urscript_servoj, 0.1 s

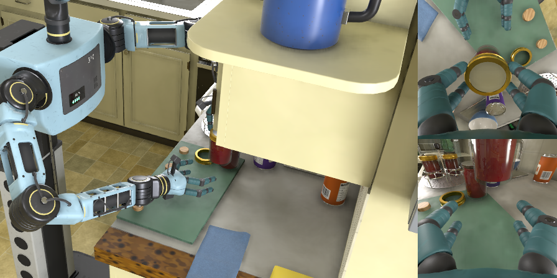R joints 45 40 -84 104 126 5 15, 467 57 61, 45 87 -22, 89 -46 1, 88, tips 19 -52 131, 19 52 131, -19 53 131, -19 -52 131. L joints 93 31 -84 88 -87 98 -162, 510 115 196, 0 0 -100, -77 64 0, 58, tips 19 38 131, 19 -37 131, -19 -36 131, -19 37 131. Torso joints 783. Base. Camera 905 -1124 1041, -28 78 -56, 93 37 7
servoj([0.7893, 0.7055, -1.4714, 1.8238, 2.1968, 0.0805, 0.2677]) # right
rq_move(54) # right
set_thumb([0.019, -0.052, 0.131]) # right
set_index([0.019, 0.052, 0.131]) # right
set_middle([-0.019, 0.053, 0.131]) # right
set_ring([-0.019, -0.052, 0.131]) # right
servoj([1.6318, 0.5432, -1.4692, 1.5340, -1.5264, 1.7037, -2.8361]) # left
rq_move(122) # left
set_thumb([0.019, 0.038, 0.131]) # left
set_index([0.019, -0.037, 0.131]) # left
set_middle([-0.019, -0.036, 0.131]) # left
set_ring([-0.019, 0.037, 0.131]) # left
set_torso([0.783])
set_base([0.000, 0.000, 0.0000])

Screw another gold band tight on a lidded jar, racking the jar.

servoj([0.9340, 0.7037, -1.7504, 2.0409, 2.4144, 0.5443, 0.1391]) # right
rq_move(53) # right
set_thumb([0.019, -0.053, 0.131]) # right
set_index([0.019, 0.053, 0.131]) # right
servoj([1.6740, 0.6995, -1.4387, 1.5964, -1.4878, 1.7667, -2.5788]) # left
rq_move(156) # left
set_thumb([0.019, 0.023, 0.129]) # left
set_index([0.021, -0.012, 0.125]) # left
set_middle([-0.017, -0.013, 0.126]) # left
set_ring([-0.017, 0.012, 0.126]) # left
set_base([0.000, 0.000, -0.0001])
